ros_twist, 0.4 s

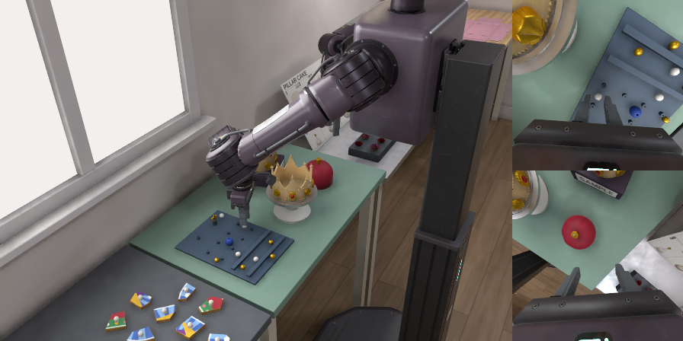R 351 -267 181, 0 0 -100, 70 -71 0, 66. L 430 155 44, 0 0 -100, -38 93 0, 24. Base. Camera -296 1084 966, 49 -68 -54, -83 -56 -5

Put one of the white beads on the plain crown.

right_twist: {linear: {x: -0.001, y: 0.001, z: 0.000}, angular: {x: 0.00, y: 0.00, z: 0.00}}
right_gripper: {position: 0.066}
left_twist: {linear: {x: 0.001, y: 0.003, z: -0.001}, angular: {x: 0.00, y: 0.00, z: 0.00}}
left_gripper: {position: 0.024}
cmd_vel: {linear: {x: 0.000, y: 0.000}, angular: {z: 0.000}}
